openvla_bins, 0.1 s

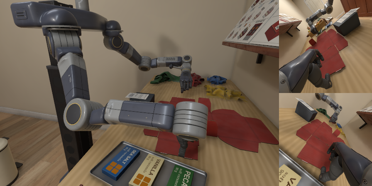R 146 176 522, 7 86 51, 34 -50 79, 31, tips 16 15 107, 16 79 108, 6 44 74, -10 40 66, -22 39 60. L 270 2 984, -5 99 15, 26 -13 96, 30, tips 16 -15 107, 16 -78 108, 6 -44 75, -10 -40 66, -21 -39 60. Base. Camera 378, -1 -94 -34

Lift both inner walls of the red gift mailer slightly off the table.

138 131 127 128 130 128 82 128 128 128 128 128 128 128 128 128 128 128 128 128 128 128 129 128 130 128 128 128 81 128 128 128 128 128 128 128 128 128 128 128 128 128 128 128 128 128 128
